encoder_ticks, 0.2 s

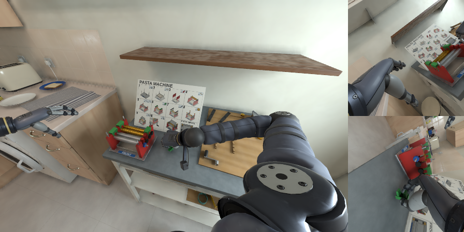R joints 55 73 -77 137 28 -59 26, 448 -246 40, 32 -32 -89, 73 68 2, 14, tips 16 33 124, 23 61 125, 6 64 125, -11 43 56, -22 41 51. L joints 66 26 -34 52 107 -71 -64, 702 140 194, 19 -54 -82, -27 78 -57, 96, tips 15 12 123, 21 -106 124, 4 -106 125, -13 -107 122, -28 -104 102. Torso joints 683. Base. Head -33 39. Camera 122 -47 546, 65 -43 -63, -55 -84 0
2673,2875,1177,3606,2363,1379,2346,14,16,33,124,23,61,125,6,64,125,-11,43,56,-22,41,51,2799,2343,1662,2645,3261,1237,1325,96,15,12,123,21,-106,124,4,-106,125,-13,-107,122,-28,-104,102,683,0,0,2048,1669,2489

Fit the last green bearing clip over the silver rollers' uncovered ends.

2668,2797,1122,3640,2173,1196,2419,0,16,45,120,22,56,123,6,56,122,-11,43,56,-21,41,51,2800,2343,1662,2645,3261,1237,1326,96,15,12,123,21,-106,124,4,-106,125,-13,-107,122,-28,-104,102,682,0,0,2048,1670,2490
